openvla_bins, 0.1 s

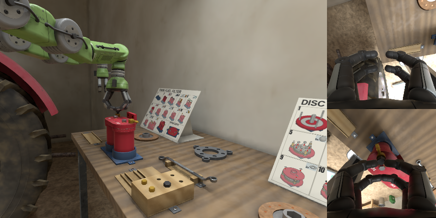R -208 10 863, -3 100 0, 100 3 -8, 11, tips 18 -14 131, 18 13 131, -18 6 130, -18 -6 129. L -369 -95 1180, -2 99 13, 33 13 -93, 15, tips 19 15 131, 18 -16 131, -18 -15 131, -18 16 131. Base. Camera 1109, 2 -99 -14

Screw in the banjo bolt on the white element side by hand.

128 128 128 128 135 129 0 128 128 128 128 128 128 128 128 128 128 128 128 128 128 128 128 128 128 31 128 128 128 128 128 128 128 128 128 128 128 128 128 128 128
